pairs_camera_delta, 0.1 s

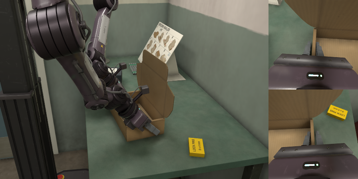R 72 144 873, 67 57 48, 35 33 -88, 17. L -16 45 1082, 61 55 57, 34 46 -82, 17. Base. Camera 532, 1 -90 -43

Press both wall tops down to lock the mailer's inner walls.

R: position x=+1 y=+17 z=+7 rotation rx=+0.4 ry=+0.9 rz=-1.7 | L: position x=-1 y=+3 z=+6 rotation rx=+2.3 ry=+1.0 rz=-2.7 | base forward=+0 left=+0 turn_left=+0.0
